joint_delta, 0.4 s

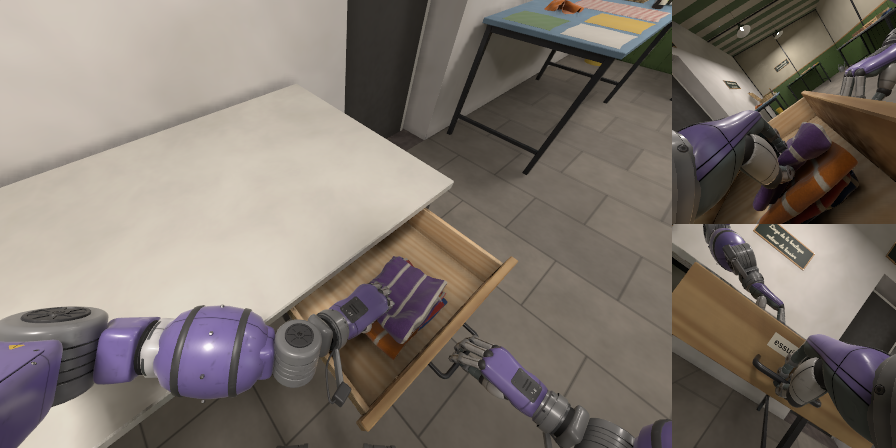R joints 33 72 -84 96 -124 -52 166, 282 -252 688, 47 40 -79, 60 51 62, 0, tips 16 44 122, 24 52 124, 4 50 122, -13 52 122. L joints 66 32 -97 113 -29 -40 77, 362 -90 736, 29 -35 -89, -58 68 -45, 11, tips 15 -35 124, 21 -60 125, 4 -61 125, -12 -61 122. Torso joints 407. Base. Head 0 52. Camera 171 0 1279, 62 0 -79, 0 -100 0

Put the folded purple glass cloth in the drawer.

R497509500509503499496500t504529483i496486493m500497498r501495498 L501503497504508497496513t500508500i500495500m500495500r500494500 B500500500 E500501
